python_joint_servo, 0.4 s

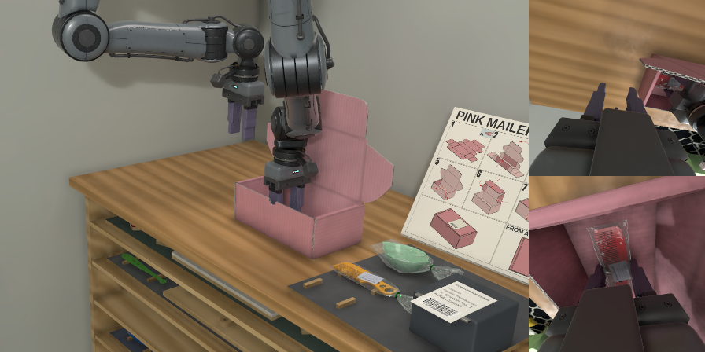R joints 10 2 -47 60 -21 -65 -23, 335 -7 26, 0 0 -100, 100 -3 0, 46. L joints -11 5 -13 103 -18 -92 30, 353 175 172, 0 5 -100, -2 -100 -5, 40. Torso joints 698. Base. Camera -646 -1022 603, 63 70 -33, 75 -66 4
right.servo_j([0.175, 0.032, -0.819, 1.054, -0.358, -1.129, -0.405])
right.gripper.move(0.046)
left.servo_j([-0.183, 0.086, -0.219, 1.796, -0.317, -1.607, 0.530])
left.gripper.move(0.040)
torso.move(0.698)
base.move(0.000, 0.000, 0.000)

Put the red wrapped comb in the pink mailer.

right.servo_j([0.186, 0.023, -0.832, 1.008, -0.343, -1.088, -0.413])
right.gripper.move(0.060)
